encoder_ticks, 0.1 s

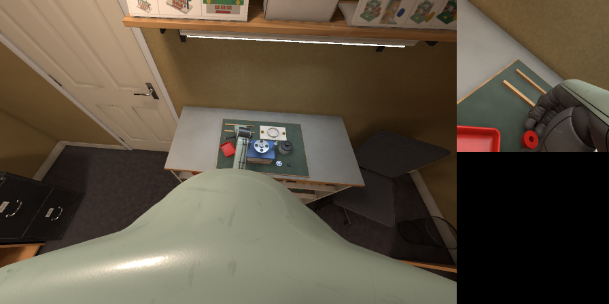R joints 7 14 79 5 -56 -9, 676 -38 31, 0 0 -100, 100 0 0, 29, tips 19 33 148, 31 80 149, 8 81 150, -13 51 70. Torso joints 833. Camera 95 2 915, 47 2 -88, 4 -100 0
2128,2208,2942,2108,1409,1949,29,19,33,148,31,80,149,8,81,150,-13,51,70,833

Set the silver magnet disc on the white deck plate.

2128,2208,2945,2108,1406,1949,32,20,31,148,30,82,149,8,82,150,-13,49,77,833
